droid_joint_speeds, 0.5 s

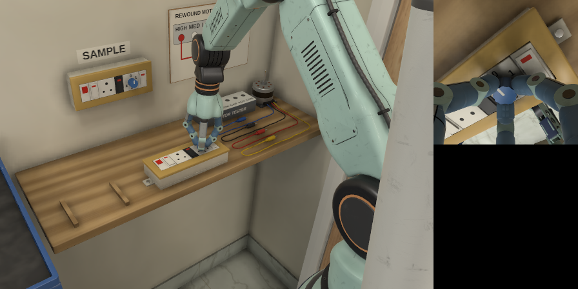R joints 24 33 96 10 45 141, 468 -200 911, 2 7 -100, -99 -12 -3, 15, tips 0 -16 145, 12 8 146, -15 8 146. Torso joints 277. Base. Camera -56 456 1470, 49 -67 -56, -79 -61 5

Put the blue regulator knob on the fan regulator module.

[0.00, -0.02, 0.00, 0.00, 0.02, 0.00, 0.86, 0.000, -0.039, 0.017, 0.047, 0.027, 0.028, -0.048, 0.028, 0.027, 0.001, 0.000, 0.000, 0.000]
